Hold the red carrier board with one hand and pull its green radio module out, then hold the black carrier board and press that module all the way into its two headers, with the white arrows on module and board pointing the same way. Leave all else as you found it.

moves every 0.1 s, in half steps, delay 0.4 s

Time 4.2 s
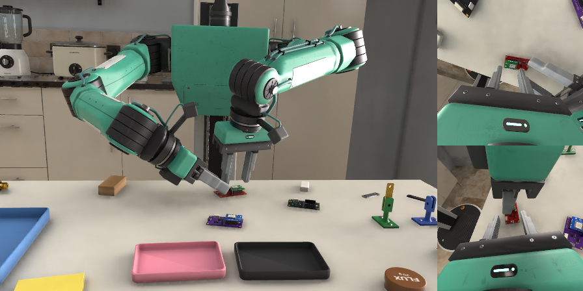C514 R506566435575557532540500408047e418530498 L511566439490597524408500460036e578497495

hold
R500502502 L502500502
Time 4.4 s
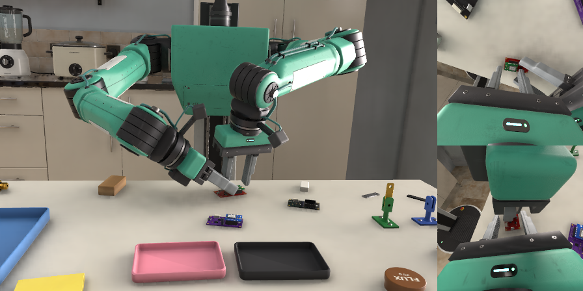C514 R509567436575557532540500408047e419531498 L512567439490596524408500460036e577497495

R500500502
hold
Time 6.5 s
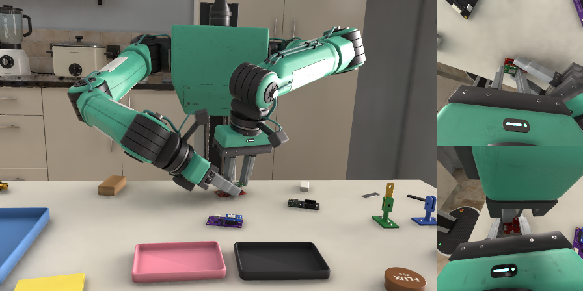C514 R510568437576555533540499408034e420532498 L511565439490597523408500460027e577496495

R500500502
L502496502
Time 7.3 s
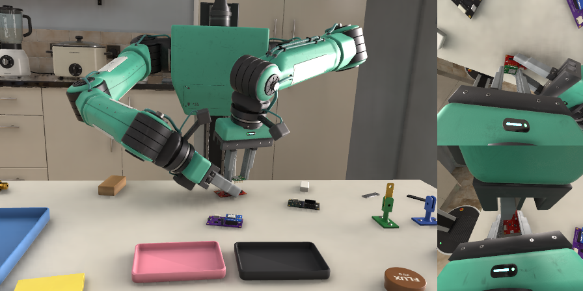C514 R510568437576557533540500408034e419532498 L512563438490597524408500460027e578494495

hold
hold
hold
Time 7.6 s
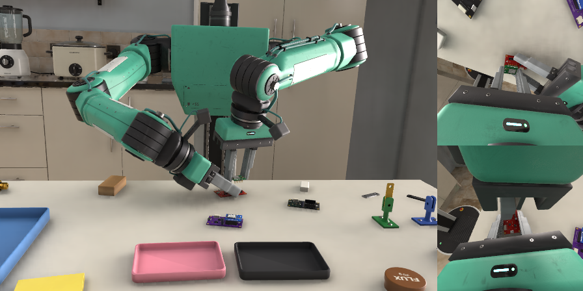C514 R510568437575557533540500408045e419532498 L512563438490597524408500460027e578494495

R498494502
R494488500 L502496502
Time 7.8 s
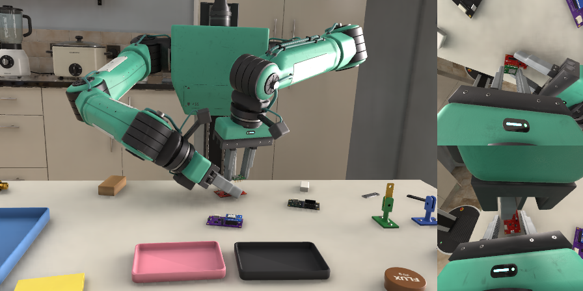C514 R510568437575557533540500408047e419532498 L511563438490597524408500460027e578494495

R496480496500504500500 L508492500500504500500
R500474490500510500500 L516488496500508500500
R512472484500518500500 L536488488500518500500
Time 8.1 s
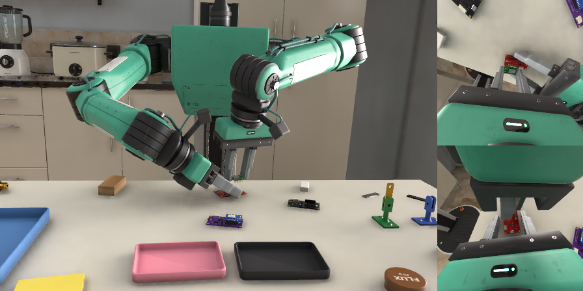C514 R510568437575557533540500408047e419532498 L511563438490597524408500460027e578494495

R530474478500530500500 L558488478500530500500
R546480474500540500500 L578488470502540500500e494506498
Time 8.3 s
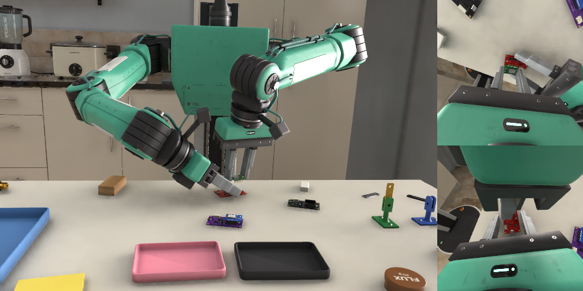C514 R509567436575557533540500408047e419531498 L512563438490597524408500461027e578494495

R556486474498546500500 L588492466502546500500e492508498
R566492476498550502500 L592496464502550500500e490512500
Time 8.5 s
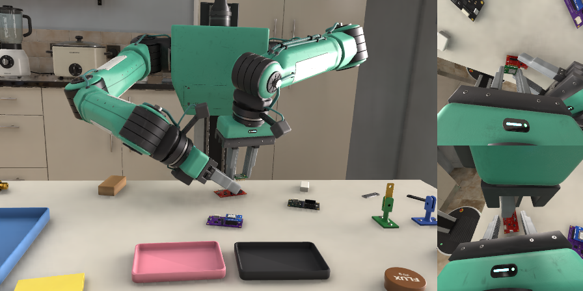C514 R510564434577557529535500406047e417530498 L514562437491597524407500465027e579494495

R572498480500550500500 L590502466502548500500e486518498
R570502486500542498500 L578506470500542500500e484518496
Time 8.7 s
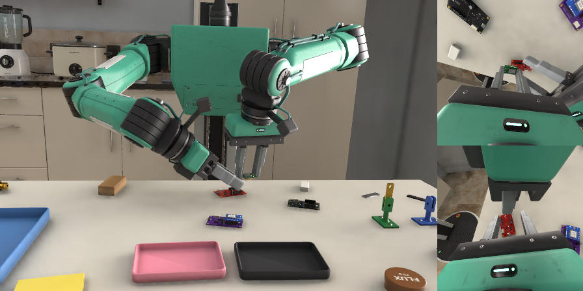C514 R514562432580557519523501403047e416529498 L521560434494597525403500477027e579494495

R558508490498532500500 L562510476500532498500
R540508494498522500500 L540510486500522498500
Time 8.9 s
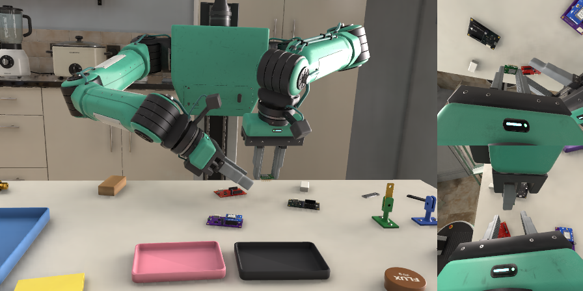C514 R520561429582557505506500400047e416528498 L531560430498596527400500495027e579495495

R520506498498512500500 L520510494500512498500
R506506500 L506506500
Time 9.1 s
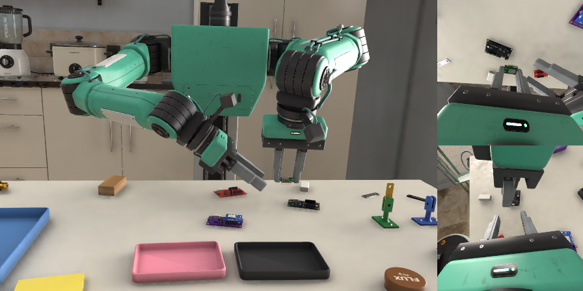C514 R528561426581557491488501401047e417527497 L540560426502596528401499512027e579496495

R502502502500502500500
hold
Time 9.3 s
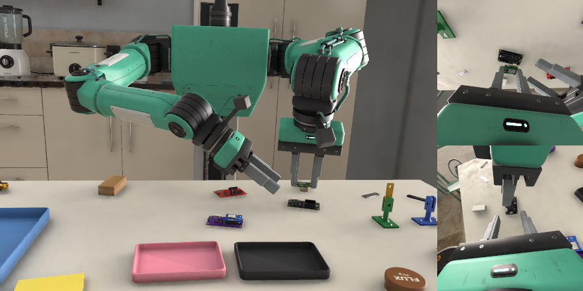C514 R534562425580557482478500402047e420525496 L546562423506596528403499522027e578498495

R498498504
hold
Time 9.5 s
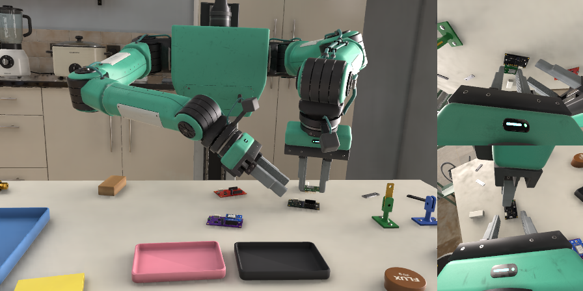C514 R535563425579557479475500403047e420525496 L548563423507596527403500526027e577498495

L500498504
R500498502
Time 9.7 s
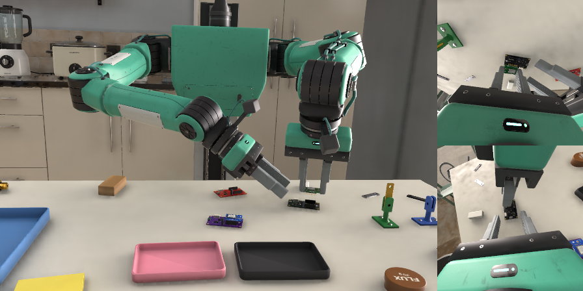C514 R535563425579557479474500403047e420525496 L548563423507596527403500526027e578498495

hold
hold
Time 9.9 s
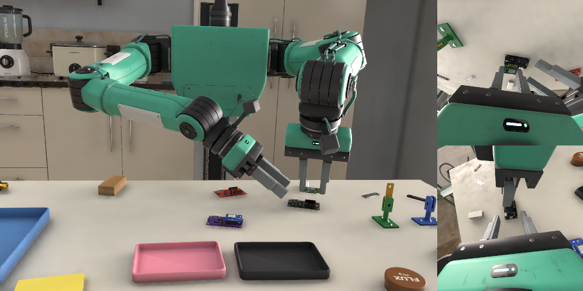C514 R535563425579557479474500403047e420525496 L548563423507596527403500526027e578498495

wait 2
L498498504
hold
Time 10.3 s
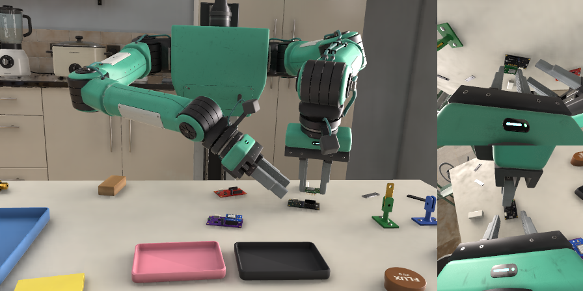C514 R535563425579557479474500403047e420525496 L548563423507596527403500526027e578498495

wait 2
R500498502
R504500502
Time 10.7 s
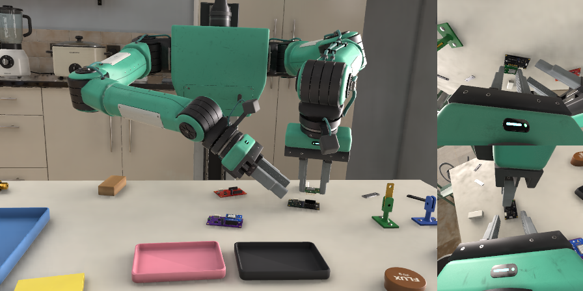C514 R535563425579557479474500403047e420525496 L548563423507596527403500526027e578498495

R514502500 L500500504498500502500
R524504496 L502504506
R534508494 L502506506
R538510492500498500500 L502506504498500500500
